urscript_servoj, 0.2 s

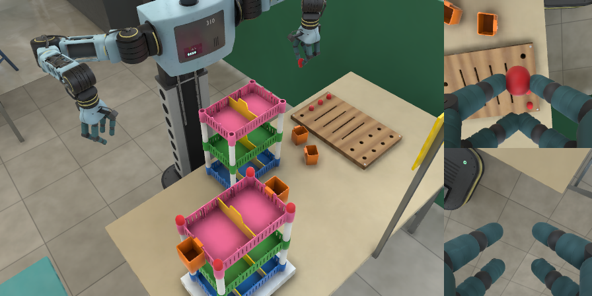R joints 91 125 -77 135 100 -100 67, 233 -447 326, 0 0 -100, 55 -84 0, 23, tips 19 -20 131, 19 20 131, -19 20 131, -19 -20 131. L joints 99 100 -84 140 100 -101 38, 295 338 326, 0 0 -100, -100 5 0, 15, tips 19 16 130, 19 -16 132, -19 -4 127, -19 6 127. Torso joints 738. Base. Camera 1152 -543 1144, -59 34 -74, 54 84 -5
servoj([1.5949, 2.1856, -1.3475, 2.3589, 1.7385, -1.7498, 1.1760]) # right
rq_move(201) # right
set_thumb([0.019, -0.020, 0.131]) # right
set_index([0.019, 0.020, 0.131]) # right
set_middle([-0.019, 0.020, 0.131]) # right
set_ring([-0.019, -0.020, 0.131]) # right
servoj([1.7341, 1.7430, -1.4681, 2.4415, 1.7495, -1.7603, 0.6625]) # left
rq_move(220) # left
set_thumb([0.019, 0.016, 0.130]) # left
set_index([0.019, -0.016, 0.132]) # left
set_middle([-0.019, -0.004, 0.127]) # left
set_ring([-0.019, 0.006, 0.127]) # left
set_torso([0.738])
set_base([0.000, 0.000, 0.0000])

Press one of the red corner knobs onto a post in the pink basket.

servoj([1.5946, 2.1848, -1.3482, 2.3577, 1.7388, -1.7492, 1.1758]) # right
servoj([1.7512, 1.4342, -1.4101, 2.4200, 1.8492, -1.7744, 0.7856]) # left
rq_move(254) # left
set_thumb([0.019, -0.010, 0.117]) # left
set_index([0.019, 0.024, 0.106]) # left
set_middle([-0.019, 0.021, 0.109]) # left
set_ring([-0.019, -0.020, 0.109]) # left
